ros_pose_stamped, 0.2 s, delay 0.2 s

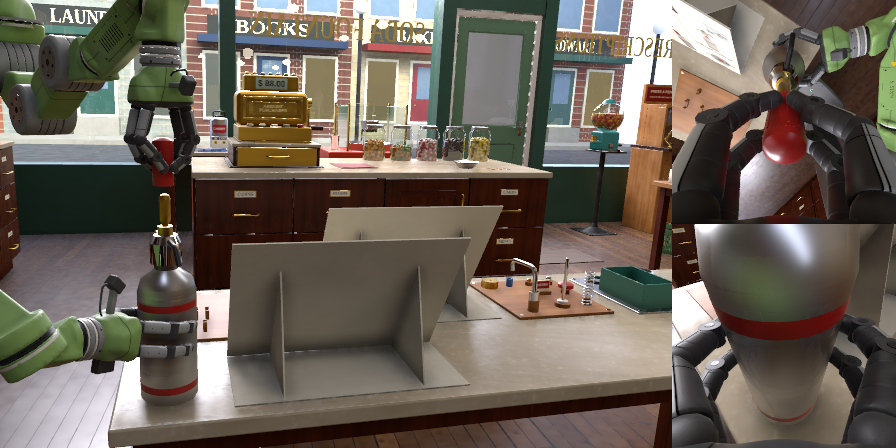R 498 -221 110, 49 84 -25, 86 -50 0, 86, tips 19 -52 147, 18 50 147, -18 49 147, -18 -52 147. L 502 -213 381, 0 0 -100, -76 -65 0, 2, tips 19 9 143, 18 -9 144, -18 -8 144, -18 10 144. Base. Camera 737 -1151 493, 4 98 -21, 100 -3 3
right_pose: {position: {x: 0.4981, y: -0.2208, z: 0.1096}, orientation: {x: -0.685, y: -0.394, z: -0.531, w: 0.306}}
right_gripper: {position: 0.0863}
right_thumb: {thumb_x: 0.0190, thumb_y: -0.0523, thumb_z: 0.1471}
right_index: {index_x: 0.0184, index_y: 0.0500, index_z: 0.1470}
right_middle: {middle_x: -0.0184, middle_y: 0.0489, middle_z: 0.1471}
right_ring: {ring_x: -0.0184, ring_y: -0.0518, ring_z: 0.1470}
left_pose: {position: {x: 0.5017, y: -0.2135, z: 0.3810}, orientation: {x: -0.908, y: 0.419, z: 0.000, w: 0.000}}
left_gripper: {position: 0.0020}
left_thumb: {thumb_x: 0.0192, thumb_y: 0.0089, thumb_z: 0.1434}
left_index: {index_x: 0.0184, index_y: -0.0091, index_z: 0.1441}
left_middle: {middle_x: -0.0184, middle_y: -0.0080, middle_z: 0.1438}
left_ring: {ring_x: -0.0184, ring_y: 0.0099, ring_z: 0.1445}
base: {forward: 0.0000, left: 0.0000, turn_left: 0.000}

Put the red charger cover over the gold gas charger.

right_pose: {position: {x: 0.4980, y: -0.2210, z: 0.1097}, orientation: {x: -0.684, y: -0.394, z: -0.532, w: 0.306}}
right_gripper: {position: 0.0714}
right_thumb: {thumb_x: 0.0192, thumb_y: -0.0294, thumb_z: 0.1461}
right_index: {index_x: 0.0174, index_y: 0.0110, index_z: 0.1410}
right_middle: {middle_x: -0.0194, middle_y: 0.0119, middle_z: 0.1411}
right_ring: {ring_x: -0.0194, ring_y: -0.0088, ring_z: 0.1409}
left_pose: {position: {x: 0.5019, y: -0.2137, z: 0.3758}, orientation: {x: -0.936, y: 0.352, z: 0.001, w: 0.000}}
left_gripper: {position: 0.0000}
left_thumb: {thumb_x: 0.0182, thumb_y: -0.0029, thumb_z: 0.1369}
left_index: {index_x: 0.0184, index_y: 0.0133, index_z: 0.1317}
left_middle: {middle_x: -0.0184, middle_y: 0.0138, middle_z: 0.1317}
left_ring: {ring_x: -0.0184, ring_y: -0.0142, ring_z: 0.1305}
base: {forward: 0.0000, left: -0.0001, turn_left: 0.000}
